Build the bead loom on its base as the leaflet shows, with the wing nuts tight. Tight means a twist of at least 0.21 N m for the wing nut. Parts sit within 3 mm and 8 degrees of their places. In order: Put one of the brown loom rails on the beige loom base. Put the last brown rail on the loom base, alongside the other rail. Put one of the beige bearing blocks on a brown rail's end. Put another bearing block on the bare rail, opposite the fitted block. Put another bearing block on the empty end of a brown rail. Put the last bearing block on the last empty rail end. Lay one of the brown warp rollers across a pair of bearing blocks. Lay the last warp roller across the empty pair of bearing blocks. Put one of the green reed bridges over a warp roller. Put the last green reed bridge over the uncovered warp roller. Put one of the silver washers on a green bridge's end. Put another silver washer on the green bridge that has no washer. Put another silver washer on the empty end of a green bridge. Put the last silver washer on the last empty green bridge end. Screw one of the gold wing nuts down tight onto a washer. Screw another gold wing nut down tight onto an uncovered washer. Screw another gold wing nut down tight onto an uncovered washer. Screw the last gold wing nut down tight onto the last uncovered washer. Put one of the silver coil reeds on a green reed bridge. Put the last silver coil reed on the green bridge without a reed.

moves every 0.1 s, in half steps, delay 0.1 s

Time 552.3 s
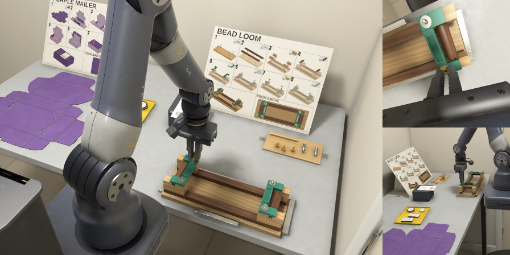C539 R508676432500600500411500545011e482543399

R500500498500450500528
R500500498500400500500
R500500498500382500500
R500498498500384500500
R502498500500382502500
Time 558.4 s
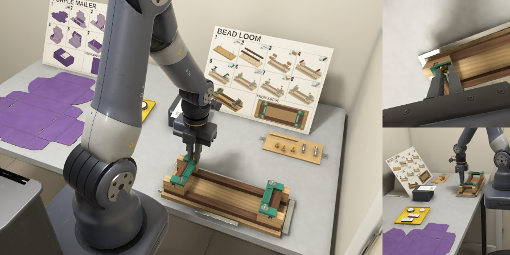C539 R508676432500600500590500456011e482543399

R500500500500530500500
R500500500500534500500
R500500498500532500500
R500500498500522500500
hold
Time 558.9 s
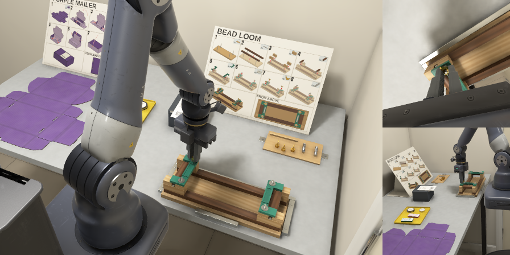C539 R508676432499600500578501437012e482543399

hold
R500500498500504498518
hold
R502500500500502500500
hold
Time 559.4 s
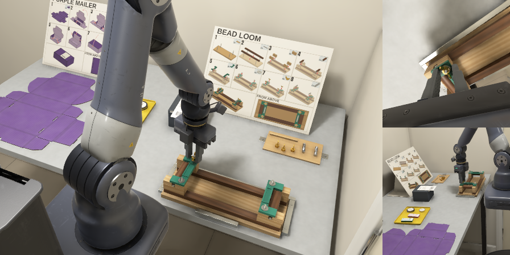C539 R508676432500600500576500435029e482543399

R500494500
R500474498
R506456501500496500511
R535456513500480500500
R569468528500460500500
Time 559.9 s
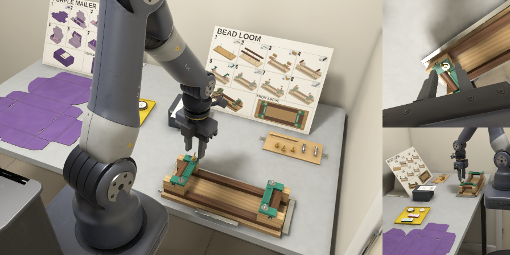C539 R509670432500600500578500438040e479542396

R598484537500442500500
R612496544500430500500
R619500546500422500500
R619500546500414500500
R617500546500410500500
